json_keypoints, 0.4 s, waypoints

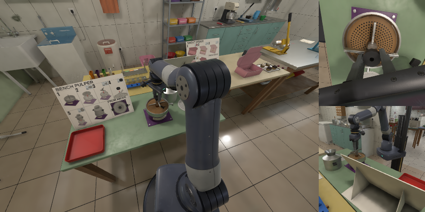R 524 196 187, 1 0 -100, 70 71 1, 34. Camera 20 158 675, 66 3 -75, 5 -100 0
{"arm": {"points": [523.1, 195.9, 306.8, 504.8, 177.0, 186.6, 542.7, 215.3, 186.9]}}

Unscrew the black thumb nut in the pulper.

{"arm": {"points": [521.2, 196.2, 308.5, 525.0, 176.1, 188.4, 521.4, 217.8, 188.6]}}
